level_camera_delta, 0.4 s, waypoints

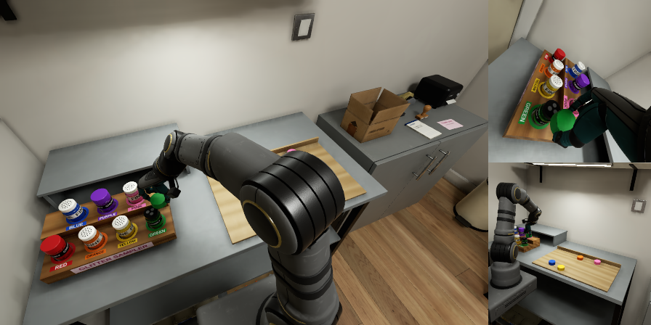R -239 509 362, 1 100 0, -100 1 10, 25, tips 12 13 105, 12 63 105, 6 37 53. Base. Camera 1485, 0 71 70, 100 0 0

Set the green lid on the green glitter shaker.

R476508478500499501486t501514498i502486497m500500500 B500500500
